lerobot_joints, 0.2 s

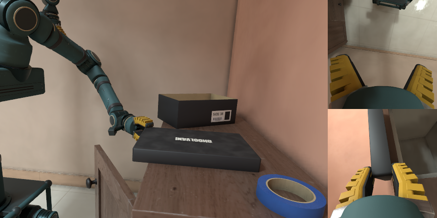R joints 16 103 -63 103 -53 38 89, 99 -606 242, -70 -71 0, 0 0 -100, 33. L joints -36 32 -3 105 -18 56 45, 463 -46 568, 0 0 -100, 0 100 0, 87. Torso joints 184. Camera -580 -709 466, 98 7 -20, 9 -99 5
{"right_j1.pos": 15.8, "right_j2.pos": 103.2, "right_j3.pos": -62.6, "right_j4.pos": 103.1, "right_j5.pos": -53.3, "right_j6.pos": 38.1, "right_j7.pos": 89.0, "right_grip.pos": 38, "left_j1.pos": -35.7, "left_j2.pos": 31.8, "left_j3.pos": -2.8, "left_j4.pos": 104.5, "left_j5.pos": -18.4, "left_j6.pos": 56.3, "left_j7.pos": 45.1, "left_grip.pos": 100, "t1.pos": 183.8}

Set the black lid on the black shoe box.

{"right_j1.pos": 17.5, "right_j2.pos": 99.6, "right_j3.pos": -59.9, "right_j4.pos": 103.6, "right_j5.pos": -59.0, "right_j6.pos": 41.2, "right_j7.pos": 92.4, "right_grip.pos": 27, "left_j1.pos": -35.6, "left_j2.pos": 31.8, "left_j3.pos": -2.8, "left_j4.pos": 104.6, "left_j5.pos": -18.4, "left_j6.pos": 56.3, "left_j7.pos": 45.0, "left_grip.pos": 100, "t1.pos": 183.9}
